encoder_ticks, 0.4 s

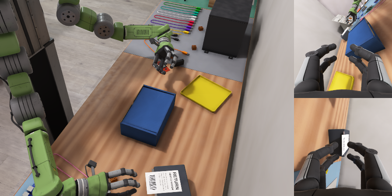R joints 38 10 35 43 102 -96 -58, 635 -325 93, 70 65 -30, 24 18 95, 22, tips 18 -19 146, 18 19 147, -18 19 147, -18 -18 146. L joints 36 -17 65 38 128 -125 -14, 513 207 144, 43 -90 -9, -58 -19 -79, 34, tips 18 25 146, 18 -25 147, -18 -25 146, -18 25 147. Torso joints 740. Base. Camera 827 -660 891, -29 63 -72, 90 44 3
2476,2159,2444,2541,3208,955,1385,22,18,-19,146,18,19,147,-18,19,147,-18,-18,146,2458,1855,2784,2477,3499,627,1885,34,18,25,146,18,-25,147,-18,-25,146,-18,25,147,740,0,0,2048

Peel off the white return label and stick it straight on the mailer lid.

2472,2168,2420,2534,3224,976,1333,22,18,-19,146,18,19,147,-18,19,147,-18,-19,147,2458,1855,2784,2476,3500,627,1885,33,18,25,146,18,-25,147,-18,-25,146,-18,25,146,740,0,0,2048
